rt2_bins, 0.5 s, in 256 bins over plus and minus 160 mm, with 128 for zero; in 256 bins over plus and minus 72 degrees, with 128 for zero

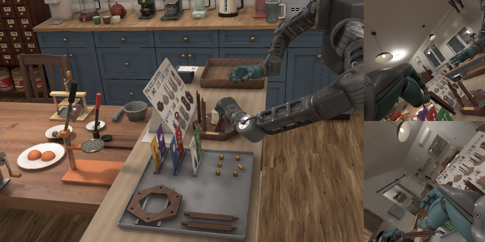R 415 11 319, 25 97 0, 97 -25 1, 28, tips 15 26 124, 24 68 125, 6 68 125, -10 40 66. L 477 267 288, 35 -66 -66, -35 56 -75, 1, tips 15 -34 124, 16 -57 126, 7 -44 64, -10 -43 57. Base. Camera 435 1578 988, 13 -87 -48, -99 -11 -7

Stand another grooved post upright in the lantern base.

0 129 128 128 128 129 127 182 128 128 128 128 128 128 128 128 128 128 128 128 125 99 155 78 102 95 255 129 123 126 129 134 126 128 127 127 128 128 128 128 128 128
